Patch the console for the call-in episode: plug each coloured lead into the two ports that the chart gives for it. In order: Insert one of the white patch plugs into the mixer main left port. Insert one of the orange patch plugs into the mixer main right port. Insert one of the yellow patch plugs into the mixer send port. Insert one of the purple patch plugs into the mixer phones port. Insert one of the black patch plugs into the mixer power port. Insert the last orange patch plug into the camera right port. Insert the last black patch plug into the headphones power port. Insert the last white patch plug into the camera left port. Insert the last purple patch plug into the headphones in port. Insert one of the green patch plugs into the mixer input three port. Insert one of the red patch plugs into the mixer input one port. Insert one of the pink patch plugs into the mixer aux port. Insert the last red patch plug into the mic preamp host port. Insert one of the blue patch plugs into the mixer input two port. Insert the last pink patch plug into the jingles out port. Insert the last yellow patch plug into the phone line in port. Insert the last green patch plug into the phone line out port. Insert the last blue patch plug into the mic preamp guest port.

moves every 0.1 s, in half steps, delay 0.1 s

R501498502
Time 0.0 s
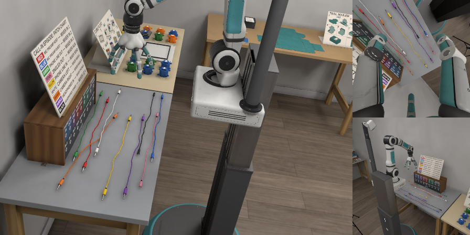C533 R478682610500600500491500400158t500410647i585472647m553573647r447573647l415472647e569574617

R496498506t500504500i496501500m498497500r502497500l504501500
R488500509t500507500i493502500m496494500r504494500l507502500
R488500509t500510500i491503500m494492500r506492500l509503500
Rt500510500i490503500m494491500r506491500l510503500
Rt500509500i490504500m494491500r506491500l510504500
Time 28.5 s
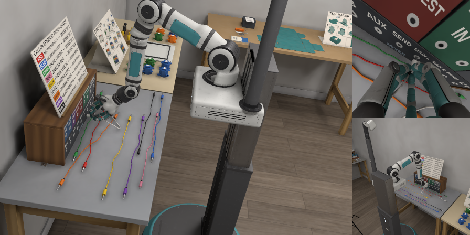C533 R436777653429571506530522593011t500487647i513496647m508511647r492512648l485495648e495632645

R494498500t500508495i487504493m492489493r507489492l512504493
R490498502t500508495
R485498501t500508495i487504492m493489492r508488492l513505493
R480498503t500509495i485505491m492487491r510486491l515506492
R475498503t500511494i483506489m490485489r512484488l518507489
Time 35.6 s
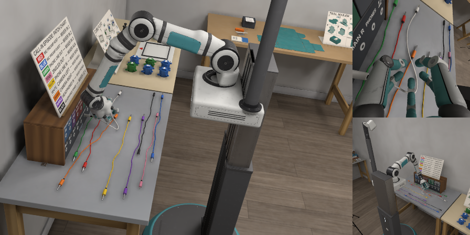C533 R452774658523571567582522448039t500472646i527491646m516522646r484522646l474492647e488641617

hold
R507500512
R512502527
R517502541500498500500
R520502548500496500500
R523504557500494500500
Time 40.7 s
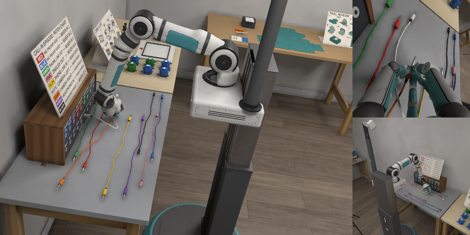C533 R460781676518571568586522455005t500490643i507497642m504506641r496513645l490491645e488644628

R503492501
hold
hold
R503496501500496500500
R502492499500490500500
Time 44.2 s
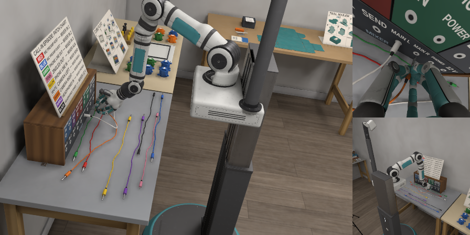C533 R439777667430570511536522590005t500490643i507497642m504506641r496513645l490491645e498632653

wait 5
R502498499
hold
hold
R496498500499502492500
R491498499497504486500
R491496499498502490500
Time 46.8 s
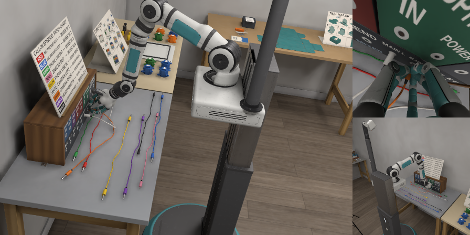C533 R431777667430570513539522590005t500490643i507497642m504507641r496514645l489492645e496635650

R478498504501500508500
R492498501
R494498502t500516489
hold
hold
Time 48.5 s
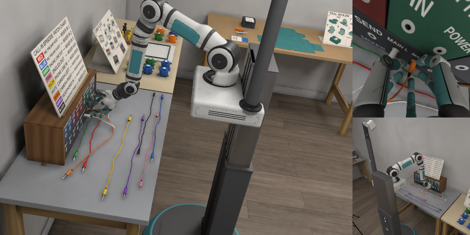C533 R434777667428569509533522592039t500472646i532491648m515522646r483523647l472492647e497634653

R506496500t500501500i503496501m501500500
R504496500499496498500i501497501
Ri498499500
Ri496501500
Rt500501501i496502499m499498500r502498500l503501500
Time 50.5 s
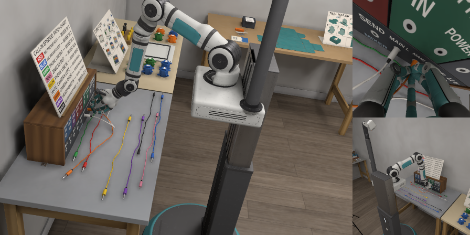C533 R434777667430571506530522593004t500492644i510497644m504508645r493511647l489495646e498633654

Rt500511493i483505488m490484487r514480484l522509485
Rt500510494i484505489m491484488r513481485l521508486
Ri484504490m491485489
Rr513481486
Ri485504490l520508487
Rt500509494m492486489r513482486
R482498503t500502498i492502495m496492494r508488491l512505492
R485498501t500490501i506497500m505504500r499501497l497500498
R490498502t500486501i516494502m512513502r492510499l487497500
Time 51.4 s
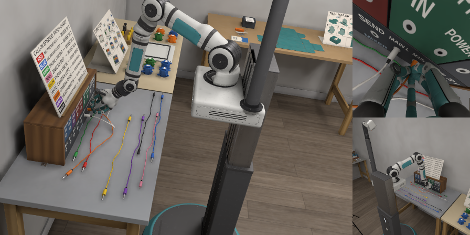C533 R434777667430572506530522593005t500492644i509498644m504508644r492511647l488495647e498633653

Rt500485502i516494502m513514502r492511499l485497500
R502498499t500487502r492511501l485497501
Ri508497502r496505501l493498501
R504496500t500496501i508497503m501502501l498499501
R504498500i507497502l501500500
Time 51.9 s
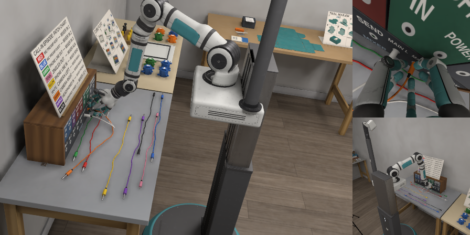C533 R432777667430571506529522593039t500473646i522493645m516522646r483523646l473491646e498633653

R506498500i507498503
R508498499i506498502r501499500
R510498498i505498502
R510498498
Ri499501500
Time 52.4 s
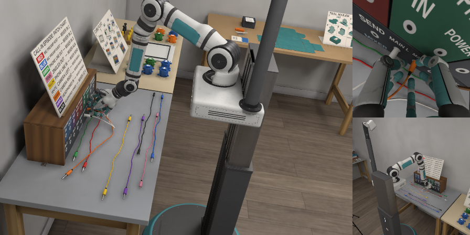C533 R434777667430571506529522593039t500472647i529490648m516523647r484522646l473491646e498633654

R504498500i497501499
hold
hold
R511486500
R523472498500502500500
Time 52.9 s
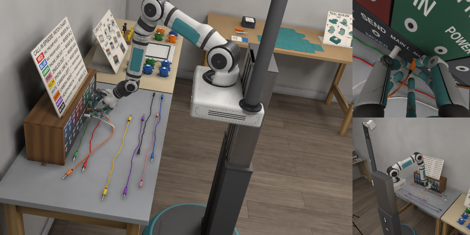C533 R435777667430571506529522593039t500472647i527491647m516522647r484522646l473491646e498633654

R535462496500508500500
R542460493500514500500
R543468488500522500500
R538482488500530500500
R534496487500534500500
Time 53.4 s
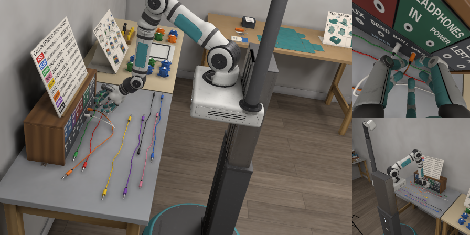C533 R444768666431571515541522588039t500472647i527491647m516522647r484522646l473491646e501623649

R532502488501538502500
R531504486500538500500i499501500
R531506486500538500500
R529504487500540500500
R529506487502540499500
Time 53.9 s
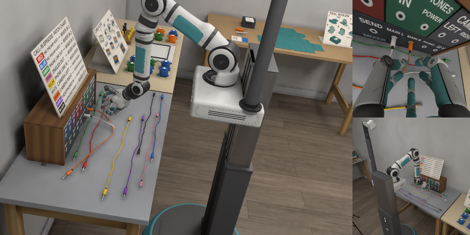C533 R451769663438571534566522572039t500472647i527491647m516522647r484522646l473491646e497623640

R527504488502538499500
R527506488500538500500
R530504489500540500500
R530504489500540500500
R530506489500538500500
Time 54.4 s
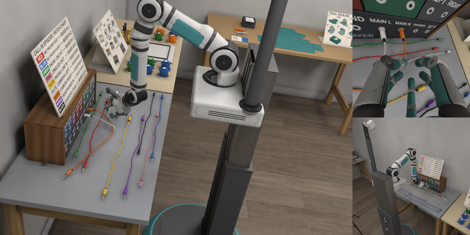C533 R459771660455571554587522544039t500472647i526492647m516522647r484522646l473491646e494625626

R528506490500538500500
R528504490502538499500
R528504490502538499500
R528506490500540500500
R528506490499540498500
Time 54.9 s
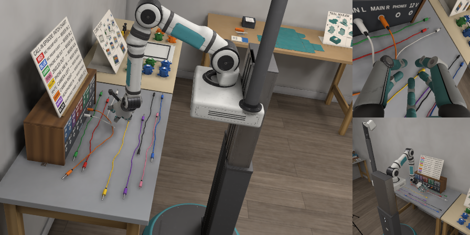C533 R468772657478570568597522508039t500472647i526492647m516522647r484522646l473491646e492627615

R529504491499536498500
R525504493500532500500
R523502494500528500500
R519502493500524500500
R516502496500520500500
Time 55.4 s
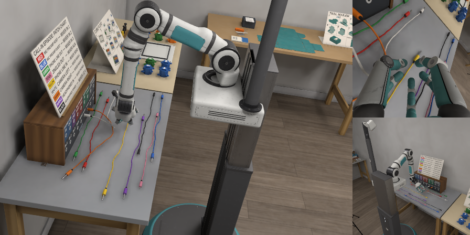C533 R474774655498571571596522481039t500472647i526492647m516522647r484522646l473491646e492629612

R510502498500514500500
R506500500
hold
hold
hold
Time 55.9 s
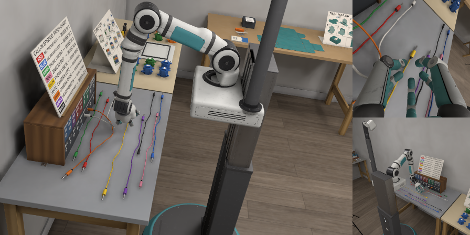C533 R477774654505570571593522471039t500472647i526492647m516522647r484522646l473491646e491630611

hold
hold
R502498506
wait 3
R505500513500502500500
R505502526
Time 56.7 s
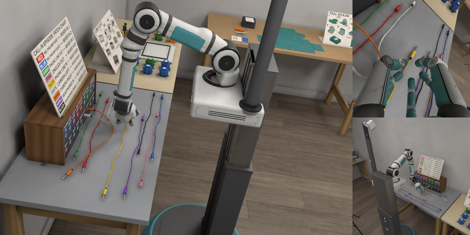C533 R477774655506570571593522471039t500472647i526492647m516522647r484522646l473491646e491630612

R506502540
R507502548498500501500
R510504556
R510504560
R509508559
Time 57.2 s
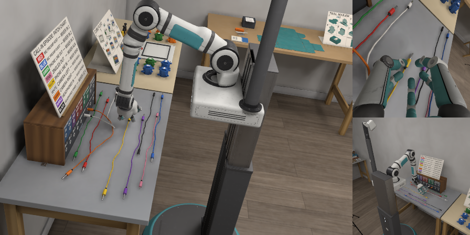C533 R478776668506571570593522470039t500472647i526492647m516522647r484522646l473491646e491630623

R508512550
R506520532
R504524516
R502528506
R501528502
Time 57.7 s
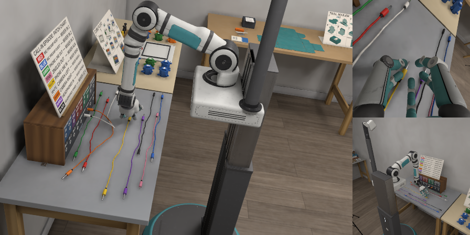C533 R479780676506571570593522470039t500472647i526492647m516522647r484522646l473491646e490634629

R502526499
R502522499
R503516501
R501510502
hold
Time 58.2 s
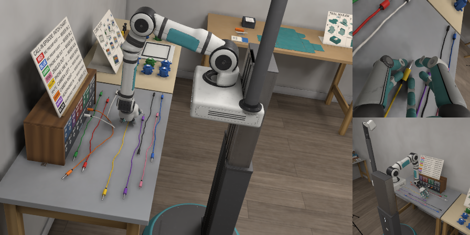C533 R479787676506571570593522470039t500472647i526492647m516522647r484522646l473491646e488641630

hold
R503500501
Rr499501501
Rt500502500i497501500m499498500r500499501l500501501
R502504499t500506500i494502500m497495500r502496501l503502501
R503506497t500509500i491503500m495493500r504494500l507503501
R503506497t500511500i489503500m494491500r505492500l508504501
R502506499t500506500i494502499m496495500r502495500l509504500
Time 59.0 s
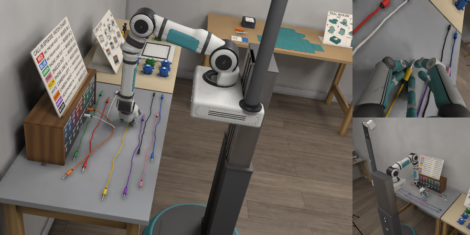C533 R479788675506571570593522470027t500479647i520494647m513518647r489518647l480492647e488642629

R502504499t500506500i494502499m496495500r502495500l505503500
R502504499t500501499i497501499m499498499r499497499l501503499
R501504497t500507497i490503495m494492495r503490495l508506495
Rt500512493i482506489m489485489r508483489l517510489
Rt500517489i477507483m486480483r512477483l523512483
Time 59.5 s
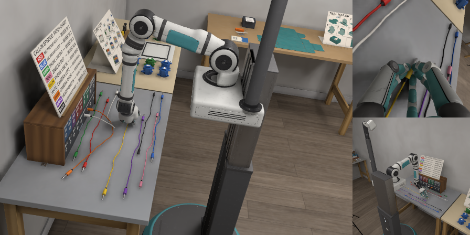C533 R479789674506571570593522470012t500487645i511497645m507510645r494515646l487491646e488643628

R503498501t500513491i482506487m490485487r510479485l520511485
R503496501t500505497i492503495m495493495r503486493l510508493
R503494501t500498501i502500501m500501501r497494499l501505499
R502492499t500496501i504500501m501502501r496496499l499505499
R502492499m500502501
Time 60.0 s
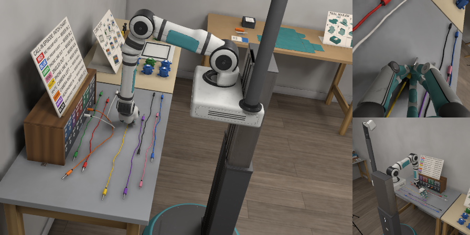C533 R479788674506571570593522470010t500488645i509497644m505509644r495515646l487491646e488643628

R501490502t500499500
R501486502t500503498i496502497m496496497r502490495l507507495
R503478501t500508496i490504494m493491494r506485492l512508492
R503472501t500508496i489504494m493490494r506485492l513509492
R503468501t500505498i493503496m496494496r504488494l510508494
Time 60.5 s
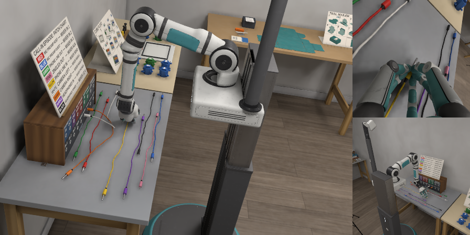C533 R479785674506571570593522470008t500489644i509497643m504508643r494515645l487492645e489638628

R503468501t500497501i503500501m501502501r498495499l501505499
R501480502i503500501
R503492501t500498501l501505499
hold
Rt500508496i489504493m493491493r507484491l513509492
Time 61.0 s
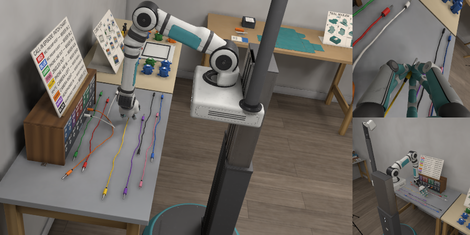C533 R479780674506571570593522470012t500486645i511497644m505510644r493516646l486491646e490634628

Rt500514491i481506487m488484487r512478484l521511485
R499492498500496500500t500512492i483506488m489486488r511479485l520511486
R498482494500490500500t500504498i494503496m496494496r504487493l510508494
R494476489500484500500t500496502i503500502m501502502r498495499l500505500
R493474486498480501500t500496502i504499502r498496499l499505500
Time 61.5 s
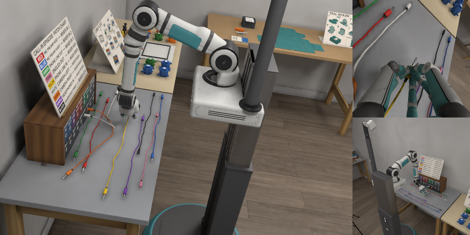C533 R478777673503571570594522475007t500490643i508498642m503507643r494515646l488491645e491631627

R489474483498476501500r498495498
R486474480500472500500
R482478475500468500500t500506497i492503495m494494495r506486492l511508493
R481480473500464500500t500515491i481507486m487484486r513477483l522512484
R481484471498464501500t500519487i474509479m484479479r517471476l529514476
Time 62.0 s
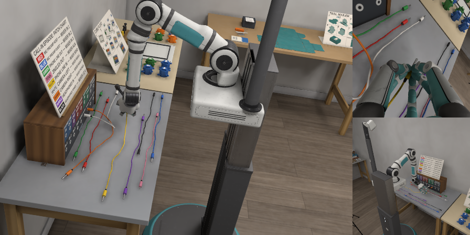C533 R474772668487571569598521496010t500487644i511497644m503508644r492516646l486492646e493626624

R483486470498464501500t500513492i482507486m488484486r513477482l522513483
R481488471500464500500t500505497i491503494m492491493r507484490l513511491
R481490471500462500500t500498501i500500499m497499499r502492496l505508497
R480492469500462500500t500494503i505499503m500503502r498496499l499506500
R480492469498464501500t500495502i505499502
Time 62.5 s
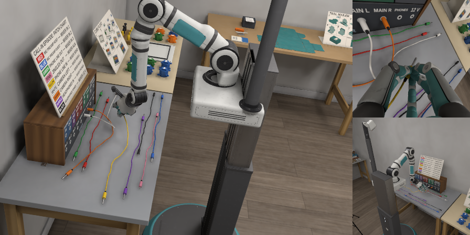C533 R468768659465572561593521529005t500491643i509498642m501507643r493514646l488491645e495622621

R478494470498464501500r499495498
R481494471500464500500t500500499i499501499m498500499r501492496l504506497
R479494473500464500500t500504498i494502497m496497497r504489494l508507495
R478492474498462501500t500505497i492502496m495496496r505488493l509507494
R478494474498462501500t500504498i493502496
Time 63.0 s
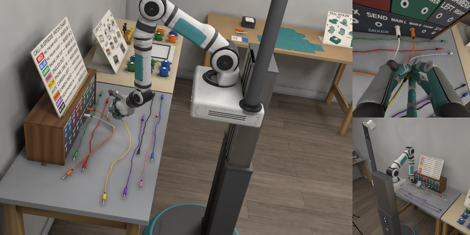C533 R461767650446572544577521560008t500488643i511498643m501507643r491516646l487492645e496620623

R478496476498464501500t500498501i501499501m500503501r500494498l501505499
R475496477498464501500
R473496478500462500500
R472500483500462500500t500501500i498501499m499500499r502492496l504505497
R469502486498464501500t500503499i494502498m497497498r504489495l507506496
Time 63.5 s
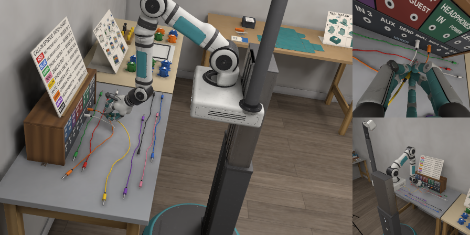C533 R454766643435572525555521581010t500487644i512497644m501508644r491516647l486492646e497619627

R464510488498466501500t500504498i493502497m496496497r505488494l508506495
R458518490497468499500t500502499m497498499r505489495l507506496
R456526495499476498500t500498501i501499500m500503501r501494498l501504499
R457530499500484500500i501499501
R466530500
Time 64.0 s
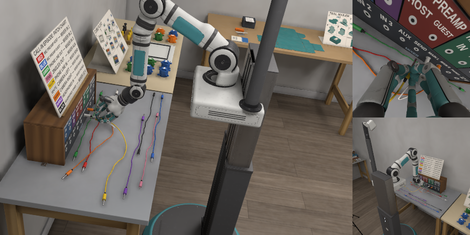C533 R442771639431573505529521594009t500487644i511497644m501507643r491516647l487492645e495625634

R473524502m500502501
R485512501t500504498i493502496m497497498r505489494l508507495
R496504501i492502495m496496497r506488493l509507494
Ri493502496l508507495
R503498501t500498501i500500501m501503501r501494497l501504499
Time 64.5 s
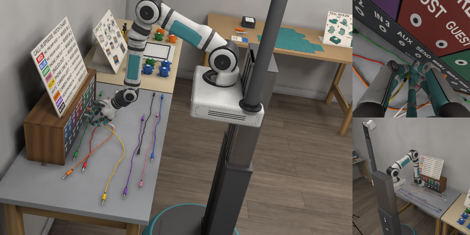C533 R437776639431572503527521594008t500488644i509497644m501507643r491515647l488492645e493629634

hold
hold
Ri499500499m500502501
R502498499t500502499i496501497m498500499r503492496l504505497
Rt500510494i484505489m491490492r511481488l516510489
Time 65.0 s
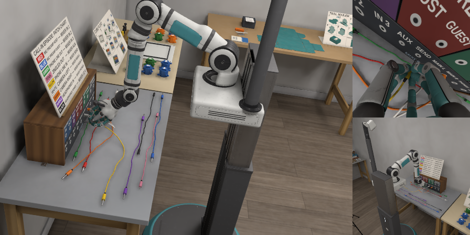C533 R437776639431572503527521594011t500486645i511497645m501508643r491516647l487492646e493629634

Ri485504490r511482488
Rt500502499i495501498m497498499r505490495l506506497
Rt500497502i502499501m501503502r501495498l500505500
Ri502499501m500503502
R501498502499498503500t500498501l501505499
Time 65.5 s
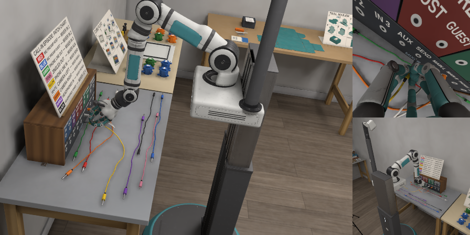C533 R437776639431572503527521594009t500487644i510497644m500507643r491516647l487492646e493629634

R495500504499496509500r502494497
R491500503500498513500t500502498i495501497m497499498r505490495l506506496
R491500503t500511494i484505490m491489491r511481487l517510489
R492498501t500518488i475508481m485482483r517473478l526513480
R492498501t500512493i483505488m489487489r513478484l519511486
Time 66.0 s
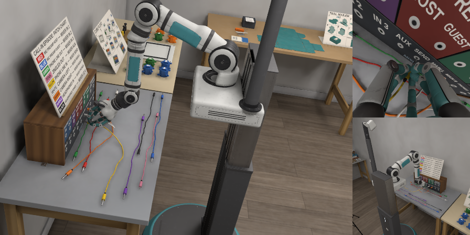C533 R434776639427568502524523594007t500489643i508498643m500506643r491515647l488491645e492632635

R492498501t500503498i493502495m495495496r508487492l509508493
R488498502t500496502i501498501m504507504r504497498l500502499
R486498503t500491504i506497504m505509507r500501501l496501503
R484498504t500494503i506497503r501500500l497501502
R484498502t500497500i499499499m501504503r503496497l501502499
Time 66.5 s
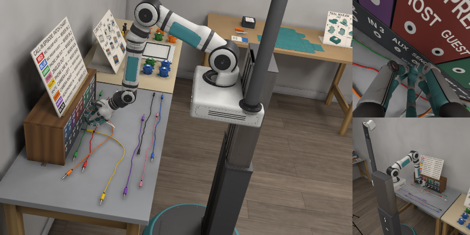C533 R431776640427568502524523594008t500485645i512498645m499504642r490514647l486495646e492632635

R485498501501500502500t500507495i488503492m493494494r510487491l512504492
R488498502t500515490i477507484m486484485r516479483l522507484
R488498502500500504500t500519488i473509479m483480479r519474477l526509479
R486498503t500512494i482507487m487487487r515482484l518506487
R488498502500500504500t500504498i491504494m492494494r510490491l509504494
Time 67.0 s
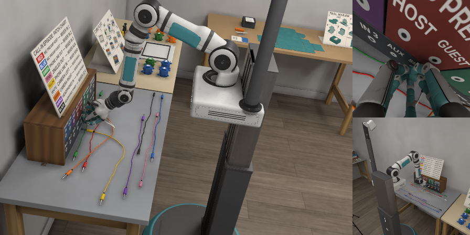C533 R427776640426567502524523594002t500490642i507498643m498503642r490508645l491496643e492634635

Rt500498501i501501499m497501500r504497497l501501499
R494498502t500495502i505499501m499504502r502500499l497499501
R499498503
Rr503498498
Rt500502499i501501500m497499499r506494496l504501498
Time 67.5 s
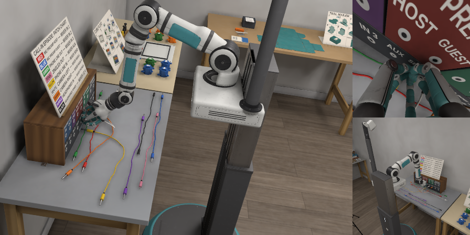C533 R427776640425566502523524594009t500485644i508498642m498505643r488512646l487495644e491635635

Rt500512494i490505492m490489490r513484487l516505490
Rt500520488i480508483m484481480r519475477l526509480
R498496501t500517489i482507483m484483482r518477478l523508481
R500498500t500504495i496503494m492495492r509488489l510504491
R503500501t500489502i515496504m504512502r497505499l491498501
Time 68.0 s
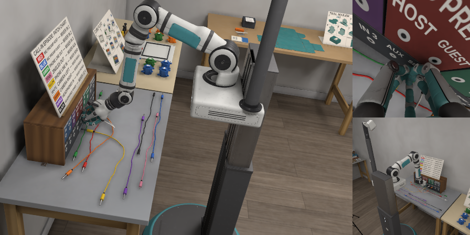C533 R427776640425566502523523594004t500490642i506499640m496503642r487508644l490495643e491635635

Rt500481504i525493507m510519504r490513502l481494504
R504496500i527493508m511520506
R504496500500500500500i527492508m510513505r495510503l487496504
R503496501t500497501i524492507m507506502r500506501l495499501
R503496501499502498500i522492506m506502500
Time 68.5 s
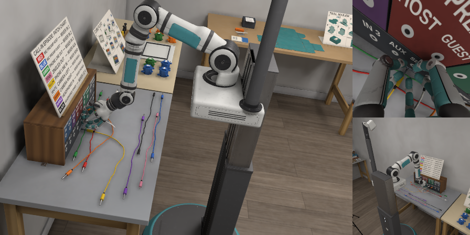C533 R429777640425566502523523594038t500471646i520495643m507522647r479520646l472490647e491635635

R504496500500504496500t500501500i519492506m505501500r502501500l501501500
R508496499500504496500i517493505m504500500r502500500
R508496499500504494500m503500500l501501500
R509496501499506492500i510495503m502500500
R509496501500506494500i507497502m502500500r501500500
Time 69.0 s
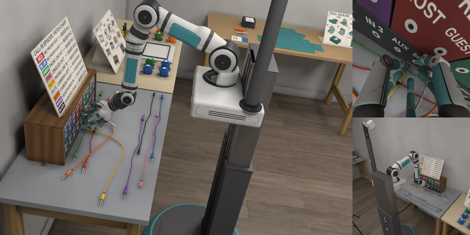C533 R432777639428569504527523594039t500472646i532489648m513522646r482522646l473490647e492633633

Ri504498501
Ri501500500l501501500
Ri499501500m501500500r501500500
Ri497501500
R503500501500504500500t500501500i495502499m501500500
R508506499500516500500i493503498m501500500
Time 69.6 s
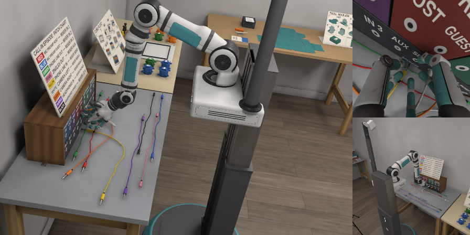C533 R432777639429571506530522593039t500472646i533488649m515522647r483522646l473491647e492632633

R510512498500522500500i494503498
R508518499500514500500
R501522502
R495524504
R495524504
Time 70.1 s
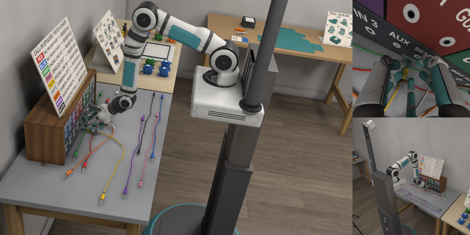C533 R433781639430571514540522589039t500473646i527491647m516522647r483522646l474492647e490636629

R499522503
R503518501
R506510500
R508506499
Rr500501501
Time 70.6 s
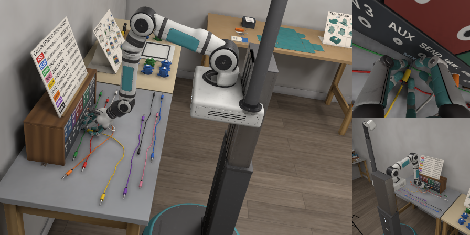C533 R432786639430571514540522589038t500473646i527491647m517522647r484522646l474491647e488641629

Rm499501500
hold
Rr498501501l497500501
R503500503
R499498503m499502500l496500501
R495498504r497502501l496501501
R494502502m499502500
R497504503l497500500
